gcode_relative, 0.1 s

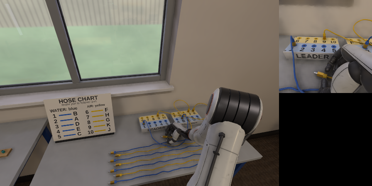R 566 -153 2, 13 52 -85, 97 -26 0, 10, tips 24 45 155, 25 89 157, 9 62 105, -14 57 94, -30 56 84. Base. Camera 29 139 775, 82 -15 -56, -18 -98 0

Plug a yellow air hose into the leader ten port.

G91 G1 X0.0 Y0.0 Z0.0 A0.0 B0.0 C0.0 S8.0
M100 (thumb) 0.1 2.5 0.0
M100 (index) -0.2 -3.5 0.3
